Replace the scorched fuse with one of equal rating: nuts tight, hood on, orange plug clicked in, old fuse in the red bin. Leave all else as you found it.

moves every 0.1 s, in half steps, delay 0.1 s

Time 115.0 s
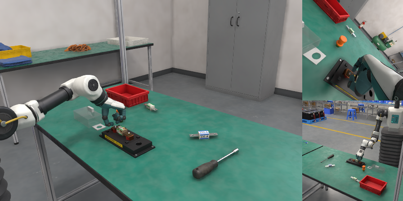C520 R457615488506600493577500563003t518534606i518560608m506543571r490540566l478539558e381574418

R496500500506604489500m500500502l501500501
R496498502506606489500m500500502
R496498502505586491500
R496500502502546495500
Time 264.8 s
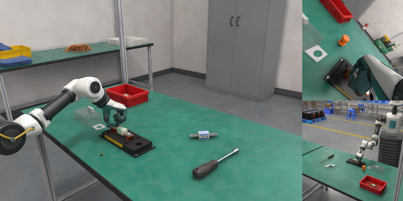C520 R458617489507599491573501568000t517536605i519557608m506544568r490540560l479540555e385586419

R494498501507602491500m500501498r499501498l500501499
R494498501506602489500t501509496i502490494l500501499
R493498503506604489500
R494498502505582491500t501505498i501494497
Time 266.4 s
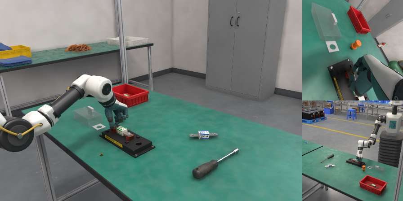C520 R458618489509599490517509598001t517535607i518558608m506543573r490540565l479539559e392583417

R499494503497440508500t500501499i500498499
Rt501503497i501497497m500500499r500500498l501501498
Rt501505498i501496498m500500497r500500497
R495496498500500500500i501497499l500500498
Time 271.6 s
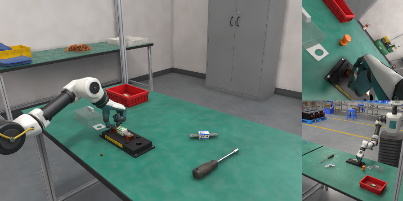C520 R458618489509599489557504582003t518534606i519560609m507544569r490541561l478540555e384586419

R499496503491392510500i500494500
R497496503492400512500t500499501
R497496503495436509500t500503498i501497498
R498496501498474505500i501498497m500500498r500500498l500500498
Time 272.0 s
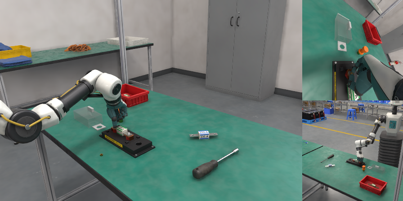C520 R458617490510599490485511598001t518534607i518556609m507543574r490540566l479539560e399578419

Rt500506497i500497497m500500497r500500497
Rt500505498
R497496499500506500500i501496498m500500498r500501498l500501498
R497496499503540497500t501505498i501495498m500500497r500500497l501501497
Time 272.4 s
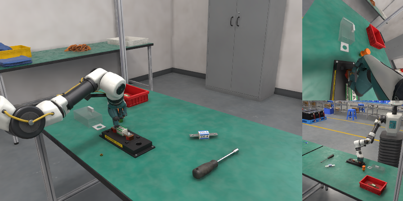C520 R458618490509599490480511597000t517536606i518557608m507544571r490540563l479539558e401575420

R498498496507580491500t501506498m500500497r500500497
R496498495511602489500t501507497i501494497m500500497r500500497l500501498
R496498495511608489500m500500497r500500497l500500498
R495498498511608489500t501507497i501493496m500500497r500501498l500500498
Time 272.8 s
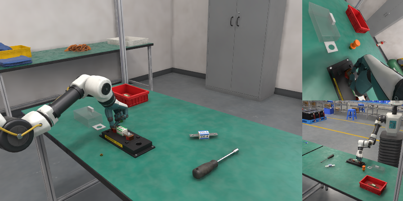C520 R458617489509599490540505592000t517536606i519557608m507544567r490540560l479540554e392583417

R495498498508602488500t501508496i501492495m500501498l500501498
R496498500508598488500i502491495r499501499
R494498501509600490500t501509495i502490494r499501499
R494498501509598490500
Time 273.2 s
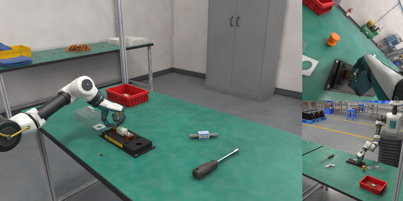C520 R457617489509599490592496539000t517537606i518557608m507545565r490541558l478541552e379586423

R494498502508600488500t501510495i502489493
R494498502506586489500t501507497i501493496
R496498502503548492500t500502499i500498499
R498498501499504498500t501498500i500502500
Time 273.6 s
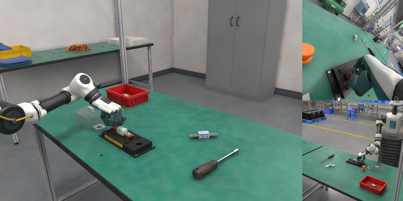C520 R457617489510599490596488474000t516537606i518557609m507545565r490542557l478541552e378578435

R498498501494452507500t501497501i500503500
R499496498489414511500
R501494497491402510500t500499500
R502492499491400510500i499502499m500500501r500499501l500499501
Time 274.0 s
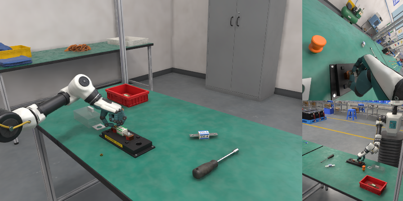C520 R457618489509599489598493516003t517534607i518560609m507545565r490542557l478541552e377582431

R500494500491402508500m500499505r500500502l501498503
R499496503491402510500i500500499m500499507r500499506
R500496504492398512500t500499500l501498503
R500496504490394513500t500502500i500498500m499500505r500499506l500499505
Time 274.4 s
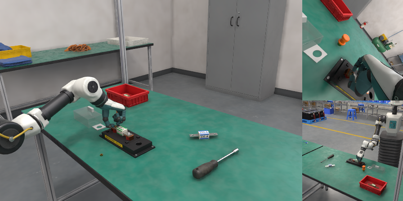C520 R457617489510599489562503579003t517534606i518561608m507543571r490541562l479539555e383586420

R499498503490392513500t500504500i500495500l500500504
R498498501490394513500
R498496501495424509500t500499500i500495500
R499496503498466505500t500500499i500498499
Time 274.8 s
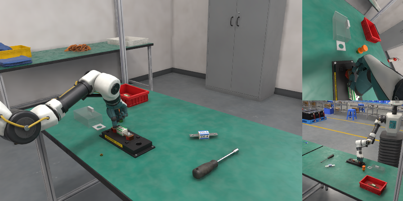C520 R458617490511599489489512599000t517536606i518557608m506543574r490540566l479539559e398578419

R497498499502520499500t501502499i501497498m500500498r500500498l500500499
R497496497506572493500t501504499i501497498m500500497r500500497l500501498
R496496495511600491500t501505499
R494496496512608488500t501505498i501496498m500500497r500500497l501501498
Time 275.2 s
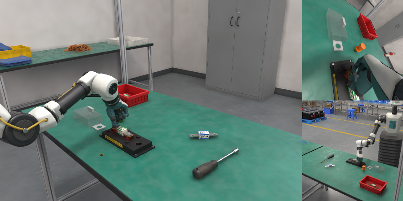C520 R458618490510599489516509598000t517535606i519556608m506543572r490540564l478540558e396580418

R494498496511608489500t501506497i501494497r500501498l501500498
R495498498511602489500m500500497r500501498l500500498
R493498499508600488500t501506497i501493496r500501498l500500498
R494498501508600488500
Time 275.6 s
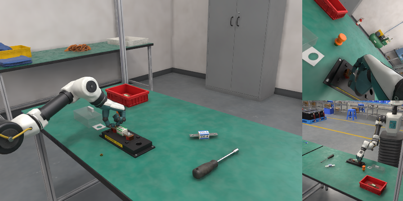C520 R458617489509599490581499559000t518536606i519557608m506543568r490541561l479540555e382586421

R494498501510602487500t501507496i501491495m500501498r500501498l500501498
R494498501510600487500
R494498502509594490500t501506497i501493496
R494496502503556492500t501502499i501498499m500499501l500499501
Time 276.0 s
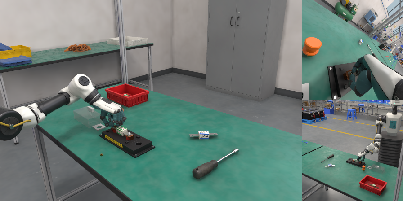C520 R457618488509599490599489488000t517536605i518557608m506544566r490542559l478541553e378581432

R496496502498514496500t501499500i501501500r500499501
R498498501495462504500t500497501i500503500
R500496500493420509500t500497501
R500494496491402510500t500499500
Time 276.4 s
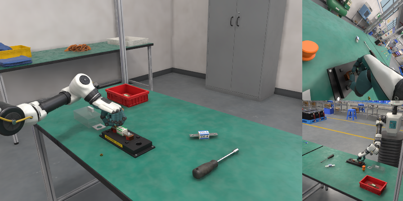C520 R457618489509599489599490494001t517535606i519559608m506543567r490541560l478540554e378578435

R501492497491402508500i500501500m500500501r500500501l501500501
R501494502489402511500m500500504r500500502l501500502
R500496504489400511500m500500505r500499503l500500502
R500496504491398510500t500499501i499501500m500500505r500499503
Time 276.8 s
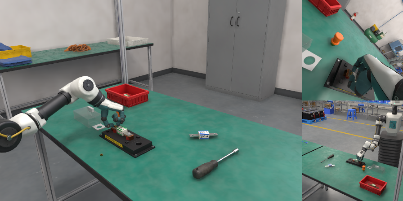C520 R457617489510599488578500563002t517534606i519560608m506543570r490541562l479540556e380586423

R499496503490394513500r500500502l500500502
R499496503490392513500t500504501i500494500r500500503l501499503
R499498503488390514500i501494499
R498496501492416512500t500499500i501494500
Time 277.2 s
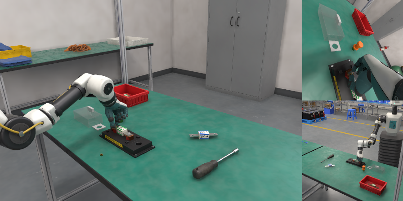C520 R458618490511599488509511599001t518535607i518558608m506543574r490540565l479539559e393582418

R498496501499460507500t500501498i500498498
Rt500503497i500497497m500501499r500501498l500501499
Rt501505498i501497498m500501498l500501498
R497496497500500500500m500500497r500500497
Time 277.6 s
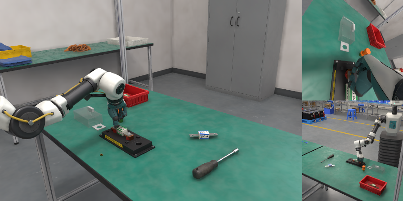C520 R458618490510599490480512597000t517535606i519556607m506543573r490540565l479539559e401575421

Ri501496498m500500497r500500497l500500498
Rt501505498i501495497m500500497l500500498
R497498499501524497500i501494497r500501498l500500498
R497498497506568493500t501506497m500500498r500501498
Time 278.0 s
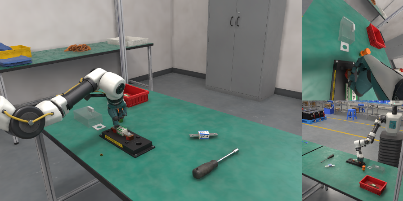C520 R458618490510599489482512598000t518536606i519556608m506544569r490541562l479540556e401575421

R496498495511600489500t501507497i501493496l500501498
R496498495512608486500
R495498498510608487500t501508497i501491495m500500498r499500498
R495498498510606487500
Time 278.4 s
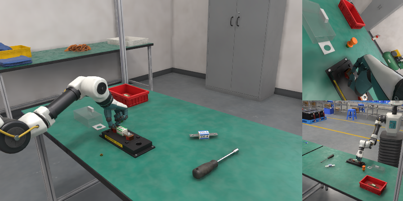C520 R458618489510599489552505585000t518536606i519557608m506544568r490541560l478541554e389585418

R493498499510600487500t501508496i501490494r500501498l500500499
R494498501510598487500t501509496i502489493m500501499
R494498501510600487500
R494498501510600487500t502510495i503488492m500501498r500500499l501501499
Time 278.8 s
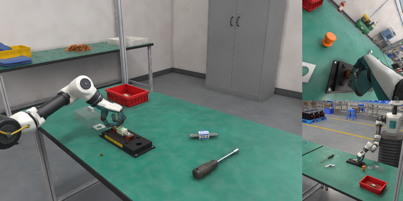C520 R457618488509599489596494526000t517537606i519557609m506544566r490542558l478541553e378585426

R494498502510594487500t501508496i501490493l500501499
R494498502504562490500t501503499i501496498m500499500l500500499
R496498502500518496500t500499500i500501500m500499501r500500501l500499501
R498498501495468504500t501497501i500503500m500500501r500500501
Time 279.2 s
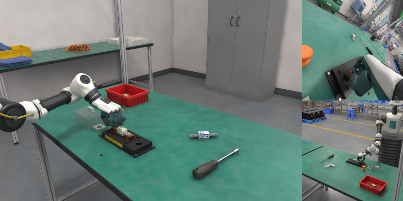C520 R457617489511599488595486472000t517537606i519557609m506544565r490542557l478541552e379576437

R500496500491426510500i500503500
R499494498489406511500t500499500
R500492500491402510500i500502500m500500502r500500501l500500501
R501494502491402510500m500499505r500500502l500500502
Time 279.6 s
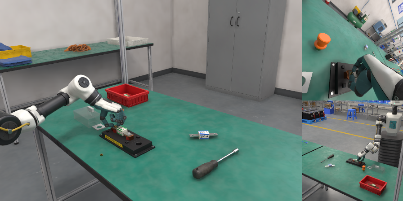C520 R457618489510599488596494527003t517534606i519560609m506545565r490542558l478541553e377583429

R501494502489402511500t500499500i500501499m500500506
R501496502489400511500m500500505r500500502l500500502
R499496503490396513500m500500504r500500502
R499498503488392514500t500504500i500495500r500498506l501499504
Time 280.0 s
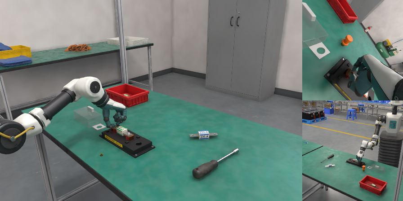C520 R458618489511599488551505586004t517534606i519561608m506544572r490542561l478541556e385586420

R499498503488392514500r500498505
R497496503492408512500i500495500m500500501l501499503
R496496502497450508500t500499500i500499500
R497498499501502502500t501502498i501497497m500500499r500500499l500500499
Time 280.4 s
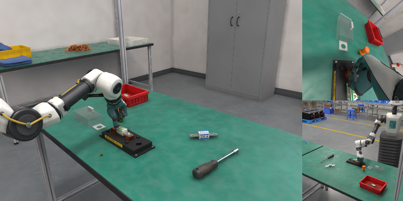C520 R458618490512599489483513598000t517536607i518557608m506544574r490540566l479539560e399577420

R497498497505558496500m500500498r500500497l500500498
R497496497509594490500t501503498i501496498m500500497l500500498
R496496495512606488500t501504499m500500497r500500498l500500498
R496496495513608486500i501495498m500500497r500501498l500501498
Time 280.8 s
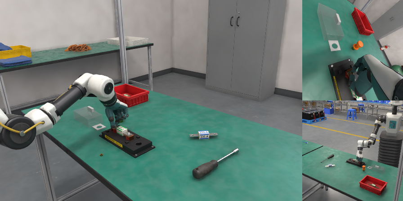C520 R458618489510599488530509595000t517535606i519557607m506544571r490540564l479539558e394582418

R495498498512604486500t501505498i501494497r500501498
R495498498510602487500i501493497m500500498r500501498l500501498
R493498499510600487500t501506497i501493496m500500498r500501498
R494498501510600487500i501492496m500500498r499501498l501500498
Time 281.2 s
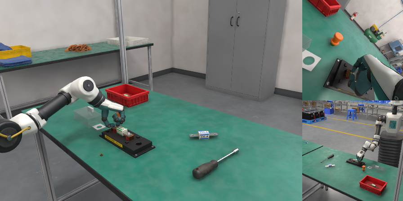C520 R458618489510599489588497547000t518536606i519557608m506544568r490541561l478540555e380586423

R494498501510600487500t501507497i501491495m500500498
R494498502510600487500i501492495r500500499l500500499
R494498502506568489500t500503499i500496498m500501500
R496496502499526494500t500499500i501500500m500500501r500500501l500500501
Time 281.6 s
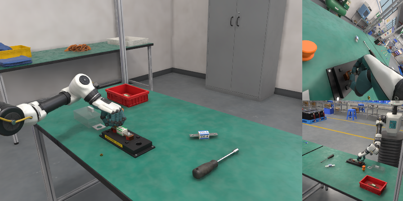C520 R457618489510599489597487478000t517536606i519557608m506544566r490542560l478540554e378578435

R498498501494478502500t501497500i500503500r500500501
R498496501491434508500
R499494498489410511500t500499500
R501492497489404511500i500502500m500500501r500500501l500500501
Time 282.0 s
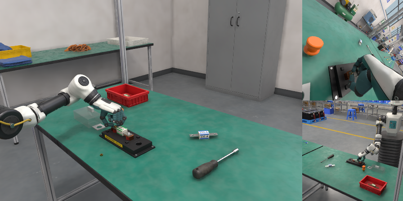C520 R457618489511599487599490505003t518534606i519559608m506544567r490542560l478540555e377580433

R502494499489402511500m500500504r500500502l500499502
R501496502490402513500t500500501m500500505l501499503
R499496503488400514500t500499501i499500500m500500505r500500502l501499503
R499496503488394514500r500500502
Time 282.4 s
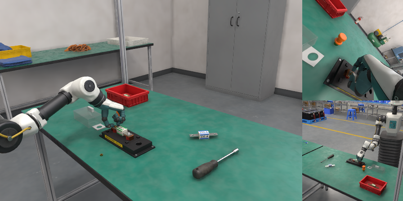C520 R458618489511599487571501571003t518534606i519561608m506544572r490541562l479539557e381586422

R499498503488392514500t500504500i500494499m500500502r500499503l500500502
R499498503488390514500
R499496503488402514500t500504500i501495500
R498496501493442509500t500499499i500499499
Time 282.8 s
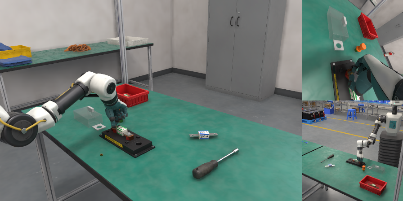C520 R458618490513598487498513599000t518535607i518557608m507544574r490541565l479539559e395580419

R498498501498480505500t500502498i501497498m500500499r500500499l500500499
Rt500503497m500500497r500500498l500500498
Rt500505498i500496498r500500497l501500497
R497496497502510499500i500496498m500500497r500500497
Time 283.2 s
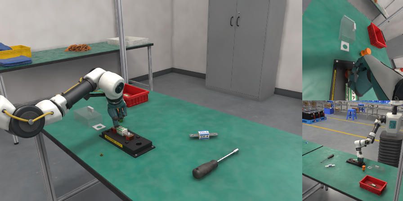C520 R458618490512599488480515597000t518535606i519556608m507544572r490541564l478539558e400575422

R498498496506550493500t501506498i501495498m500500497r500500497l501501498
R498498496511590489500m500500497r500500497l500500498
R496498495512608486500t501507497i501493497m500500497r500500497l500500498
R494498496512610486500i501492496m500500497r500500497l500500498
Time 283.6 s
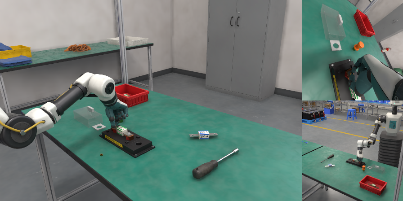C520 R458618489511599488526509596000t518536606i519556608m507544569r490540560l479540555e394581418

R495498498512604486500t501508496i502491495m500500497l500501498
R495498498512600486500i502490494m500500497r500501498l500501498
R493498499512600486500t501509496m500501498
R494498501512600486500i502489493r499502499l500501499
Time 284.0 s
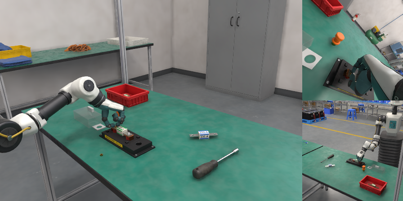C520 R458618489510599488587497550000t517536606i518556609m507544565r490541558l478541553e380586422

R494498501509598485500t502510495
R494498502509600485500i503488492
R494498502508576488500t501505498i501494497
R496498502503536492500t500500501i500499500r501499500
